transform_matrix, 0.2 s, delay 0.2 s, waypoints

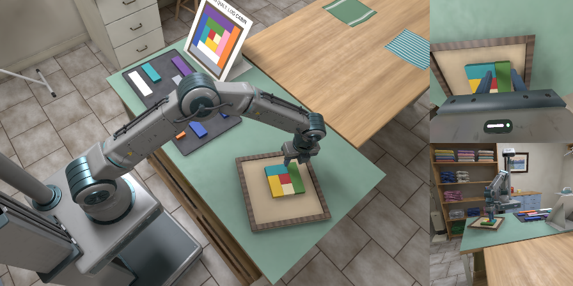R 596 -351 72, 1 0 -100, 80 -60 0, 42. Base. Camera 64 -461 973, 38 35 -86, 69 -73 1
matrix: 0.597 0.802 0.009 0.596 0.802 -0.597 0.005 -0.351 0.009 0.005 -1.000 0.072; gripper: 0.042
base: 0.000 0.000 0.000

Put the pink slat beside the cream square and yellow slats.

matrix: 0.590 0.807 0.004 0.584 0.807 -0.590 -0.005 -0.259 -0.001 0.006 -1.000 0.089; gripper: 0.048
base: 0.000 0.000 0.001
